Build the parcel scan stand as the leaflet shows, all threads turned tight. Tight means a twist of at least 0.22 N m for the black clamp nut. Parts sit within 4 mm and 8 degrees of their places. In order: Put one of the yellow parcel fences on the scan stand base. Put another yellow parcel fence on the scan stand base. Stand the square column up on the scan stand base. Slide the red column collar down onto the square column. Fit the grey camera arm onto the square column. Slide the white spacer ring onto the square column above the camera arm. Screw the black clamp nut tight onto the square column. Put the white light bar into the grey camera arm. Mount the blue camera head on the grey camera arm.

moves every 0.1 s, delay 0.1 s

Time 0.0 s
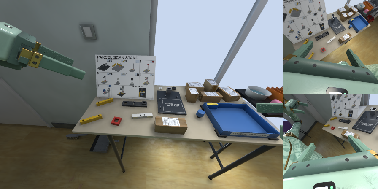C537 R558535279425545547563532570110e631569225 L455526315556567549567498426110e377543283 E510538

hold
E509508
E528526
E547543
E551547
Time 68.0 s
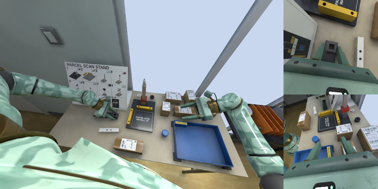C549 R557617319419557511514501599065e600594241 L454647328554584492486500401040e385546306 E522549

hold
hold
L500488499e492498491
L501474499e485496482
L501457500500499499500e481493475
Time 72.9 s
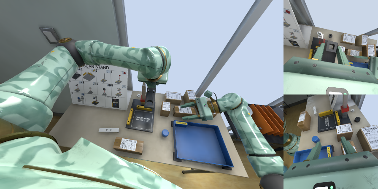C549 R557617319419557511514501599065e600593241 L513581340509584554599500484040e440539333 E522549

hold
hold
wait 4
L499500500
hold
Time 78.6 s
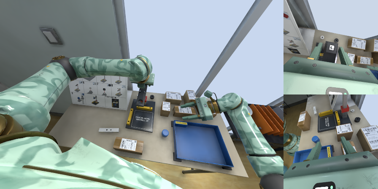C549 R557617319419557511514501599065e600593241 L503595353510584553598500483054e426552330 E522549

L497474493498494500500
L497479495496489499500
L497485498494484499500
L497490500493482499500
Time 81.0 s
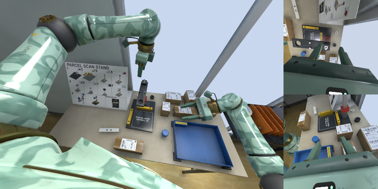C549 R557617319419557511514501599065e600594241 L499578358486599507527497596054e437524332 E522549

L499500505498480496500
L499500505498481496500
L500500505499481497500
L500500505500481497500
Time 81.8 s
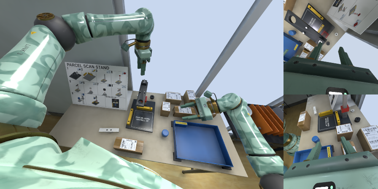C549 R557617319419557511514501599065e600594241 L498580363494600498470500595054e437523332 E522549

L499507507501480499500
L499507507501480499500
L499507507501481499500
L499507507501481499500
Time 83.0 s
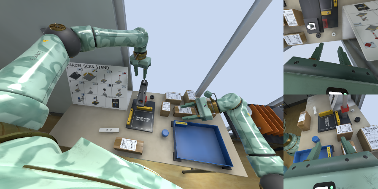C549 R557617319419557511514501599065e600594241 L498598372500600500411500546048e438529333 E522549

L500544501
L498540501
L496538502
L495537502
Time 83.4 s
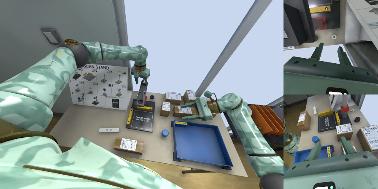C549 R557617319419557511514501599065e600594241 L497617372500600500411500546048e440540333 E522549

L495534502
L495532501
L495527501
L496521501
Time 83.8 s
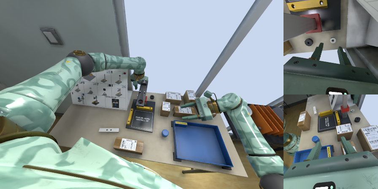C549 R557617319419557511514501599065e600594241 L495631373500600500412500547048e441549332 E522549

L498512500
hold
L500500499
hold
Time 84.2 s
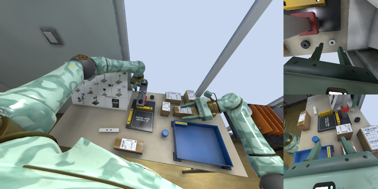C549 R557617319419557511514501599065e600594241 L494636373500600500412500547048e442552332 E522549

L500501500
L499508501
L498517501
L498520501
L499518501
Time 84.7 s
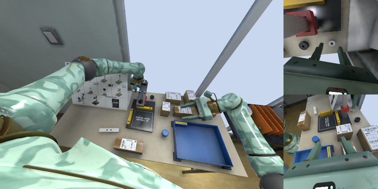C549 R557617319419557511514501599065e600594241 L494639374500600500412500547048e443555331 E522549

L500515500500500500500
L499513500
L499510500
L500509500
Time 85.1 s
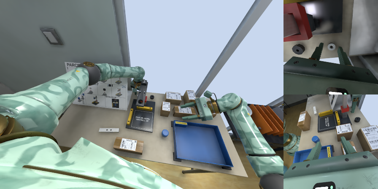C549 R557617319419557511514501599065e600594241 L493646374500600500412500547048e446559330 E522549

L500505500
L500502500
L500502500500500500460
L500502500500500500460
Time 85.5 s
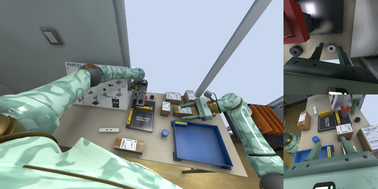C549 R557617319419557511514501599065e600594241 L494648374500600500412500547048e447561330 E522549

L500502499500500500460
L500502499499500499490
L500502499499500499490
L500502499500500500490
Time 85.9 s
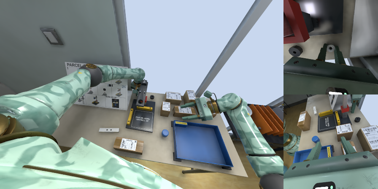C549 R557617319419557511514501599065e600594241 L493648374499600500412499547025e447561330 E522549

L501502499500500500500
hold
hold
hold
hold
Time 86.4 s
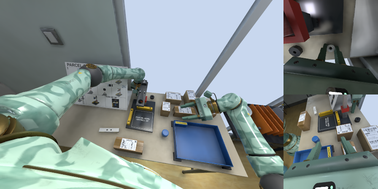C549 R557617319419557511514501599065e600594241 L493648374499600500412499547025e447561330 E522549

L501491498e496491504
L501480498
L500470499
L501466498
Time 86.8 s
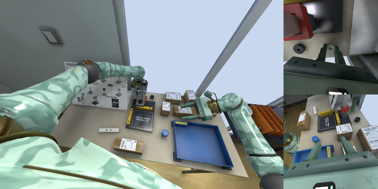C549 R557617318419557511514501599065e600593241 L494644374500600500412500547025e445557331 E522549

L503462498
L506460497
L506459497
L506457496
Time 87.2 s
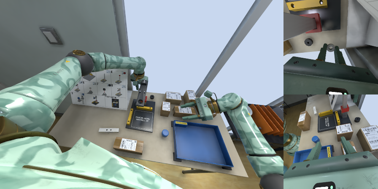C549 R557617319419557511514501599065e600593241 L496627373500600500412500547025e441549332 E522549

L505455497
L504455497e498472501
L503451498
L501448498
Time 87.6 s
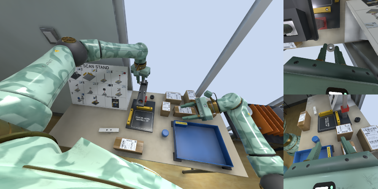C549 R557617319419557511514501599065e600594241 L498609372500600500411500546025e439538333 E522549

L501447496
L504449493
L514460484
L523475476500500501500
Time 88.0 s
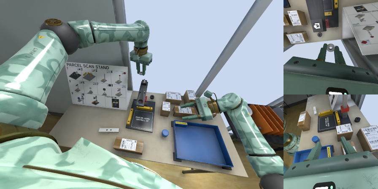C549 R557617319419557511514501599065e600594241 L499590371500600500411500546025e438526332 E522549

L523488476
L516495483
L508499491499500500500
hold
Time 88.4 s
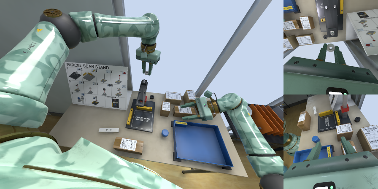C549 R557617319419557511514501599065e600593241 L507583362499600500411499546025e442521332 E522549

L500500499
hold
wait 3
L494500491
L489500482501500499500
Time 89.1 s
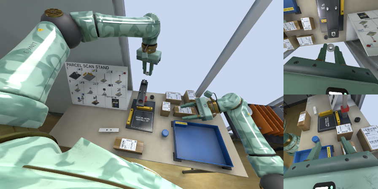C549 R557617319419557511514501599065e600593241 L508583362499600500411499546025e443521332 E522549

L487500479
L489501483501500499500
L494506490
L498510496
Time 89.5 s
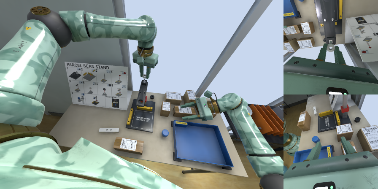C549 R557617319419557511514501599065e600594241 L503583355500600501411500546025e435520331 E522549

L500512499
L500510500
L500506500
hold
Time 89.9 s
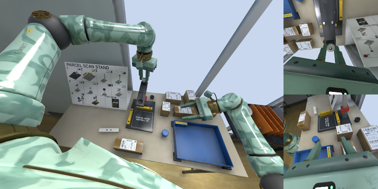C549 R557617319419557511514501599065e600594241 L503588354500600501411500546025e434522331 E522549

hold
hold
L500502500
L500504500
L500505500
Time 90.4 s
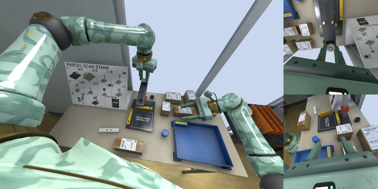C549 R557617319419557511514501599065e600594241 L503589354500600501411500546025e434523331 E522549

L500504500
hold
L500502500
hold
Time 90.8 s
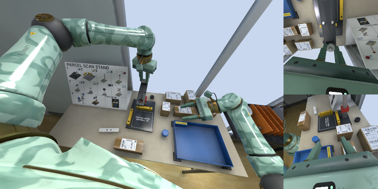C549 R557617319419557511514501599065e600594241 L503590354500600501411500546025e435524332 E522549

hold
L499502499500500500515
hold
hold
L500500500
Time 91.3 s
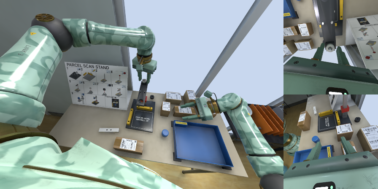C549 R557617319419557511514501599065e600594241 L503590354500600502411499546040e434524332 E522549

hold
hold
E491500
E468500
E435500
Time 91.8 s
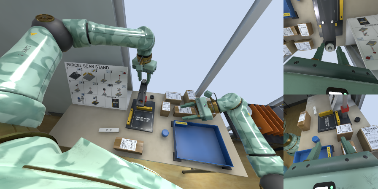C549 R556617319419557511513501599065e600593242 L502591354500600501411500546040e434524331 E522549

E406500
E391500
E397500
E423500
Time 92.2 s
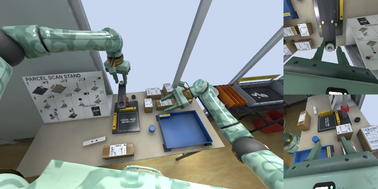C549 R532617330419557489487501599065e594593267 L471590350500600502402500522040e411524311 E507549

hold
hold
hold
hold
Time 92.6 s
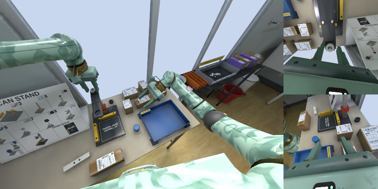C549 R499617336426557464457501590065e578593295 L435590335499600501401500490040e390524279 E489549

hold
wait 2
R504494503501501497500 L500488499
R507488507502503493500 L501477497499499499500
R512480512503505488500 L501475492498494498500
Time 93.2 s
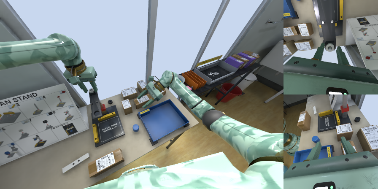C549 R499616336427558464456501590065e578593296 L434589335500600501401500489040e390523278 E488549

R515476514504506485500 L501481486496489496503
R517473517504507484500 L501489481495486494500
R517474517504507484496 L501494479494484493500
R517476517504507483500 L501497478494483493500
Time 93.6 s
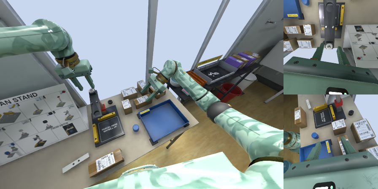C549 R505607342437573473465504593065e582585302 L435581330505600497403504476043e388518274 E488549

R518477517505507483495 L502497478494483493500
R518481516505507483500 L502498479494483493500
R518483517504507483495 L502497479494483493503
R518485517504506483500 L502497479494483493500
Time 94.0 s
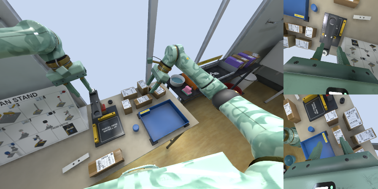C549 R511599348452586483474505597057e585573309 L435580322515599492411510455043e383518268 E488549

R518486517504506483496 L501497479494483492500
R519486516505507483500e500466513 L501497479494483492500
R519486516505507483496e500463512 L502497479494483493500
R519486516505507484500e499463510 L502497479494483493500
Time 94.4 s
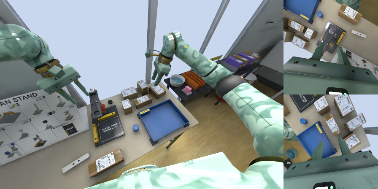C549 R519593355473596491485505599048e584560315 L436579313528596490427514433046e377518260 E488549

R517487514504506486500e496468508 L502496480494484493503
R513489511503505489500e495475506 L502497481494484493500
R508492507502503492500e496482504 L502497482494485493500
R504496503 L501497486496489495500
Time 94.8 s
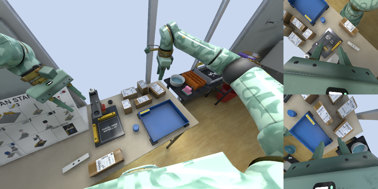C549 R526588362495600499495501600044e583547318 L437578305540591490447514417049e372520252 E488549

R502498501501500498497 L501498490497492497500
L501499495
R500500499500500500500
hold
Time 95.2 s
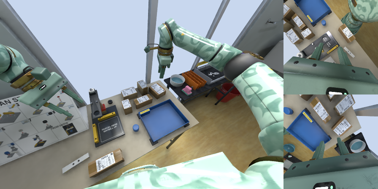C549 R528586363500600501497500600041e583544319 L437577300547588492461512409049e369521246 E488549

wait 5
R500500499
hold
hold
hold
B500500503
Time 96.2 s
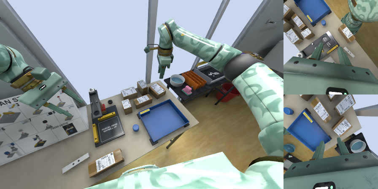C549 R528586363500600500497500600041e583545319 L437577300547588492461512409049e369521246 E488549

B500500513
B500501528
B500501544
B500501556
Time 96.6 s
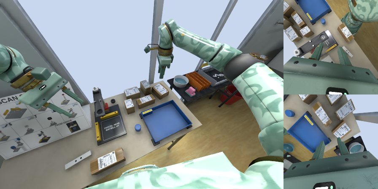C549 R527587363500600500497500600041e584545317 L437577300547588492461512409049e369521248 E488549

B500501565
B499502572
B499502575
B499502575
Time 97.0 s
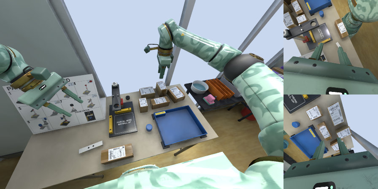C549 R527587363500600500497500600041e586544316 L437577300547588492461512409049e370521250 E488549

B500502572
B500501565
B500501555
B499501544
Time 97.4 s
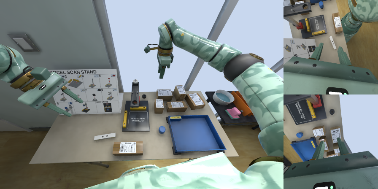C549 R528586363500600500497500600041e585544317 L437577300547588492461512409049e370521249 E488549

B499501530
B500500514
R501500500
hold
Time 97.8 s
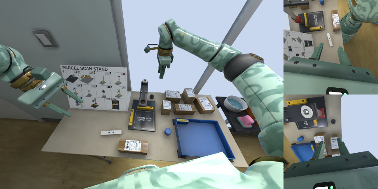C549 R528586363500600500497500600041e583544319 L437577300547588492461513409049e369521247 E488549

hold
hold
hold
hold
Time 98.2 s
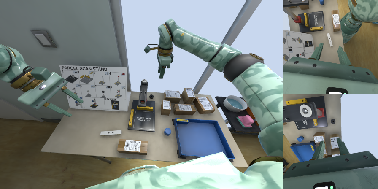C549 R528586363500600500497500600041e583545319 L437577300547588492461512409049e369521246 E488549

R498509502500501500500 L504509500499498499500
R494520504500503500500e494506501 L507520499498495498500
R490532506500504500500 L510533499497492497500
R489539508500505500500 L513540500497490496500
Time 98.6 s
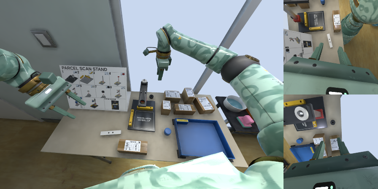C549 R526592364500600500500500600041e582546319 L439583300549587492465511407049e369523247 E488549

R490542506500504500500 L515545500497489495500
R493541505 L516546500497489495500
R494541504 L516547500497489495500
R495540503e491518497 L516547500496488495500
